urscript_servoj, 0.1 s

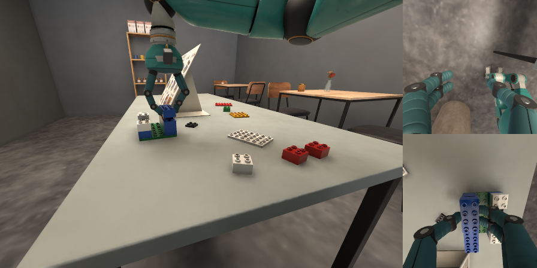R joints 106 52 -58 87 84 -99 -29, 580 -126 74, 0 2 -100, 7 100 2, 25, tips 0 -21 145, 12 21 146, -12 21 146. L joints 136 125 -83 131 -66 101 -52, 331 391 195, 0 0 -100, 0 -100 0, 60, tips 0 39 145, 12 -38 147, -12 -38 147. Torso joints 308. Base. Camera 171 -39 150, 85 -39 -35, -42 -91 0
servoj([1.8544, 0.9004, -1.0091, 1.5148, 1.4742, -1.7333, -0.5004]) # right
rq_move(204) # right
set_thumb([0.000, -0.021, 0.145]) # right
set_index([0.012, 0.021, 0.146]) # right
set_middle([-0.012, 0.021, 0.146]) # right
servoj([2.3792, 2.1754, -1.4413, 2.2939, -1.1565, 1.7554, -0.9079]) # left
rq_move(133) # left
set_thumb([0.000, 0.039, 0.145]) # left
set_index([0.012, -0.038, 0.147]) # left
set_middle([-0.012, -0.038, 0.147]) # left
set_torso([0.308])
set_base([0.000, 0.000, 0.0000])

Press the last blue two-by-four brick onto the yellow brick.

servoj([1.8453, 0.8980, -1.0126, 1.5118, 1.4663, -1.7240, -0.5058]) # right
rq_move(234) # right
set_thumb([0.000, 0.005, 0.132]) # right
set_index([0.012, -0.001, 0.138]) # right
set_middle([-0.012, 0.000, 0.138]) # right
set_index([0.012, -0.039, 0.147]) # left
set_middle([-0.012, -0.039, 0.147]) # left
set_base([0.000, 0.000, 0.0002])
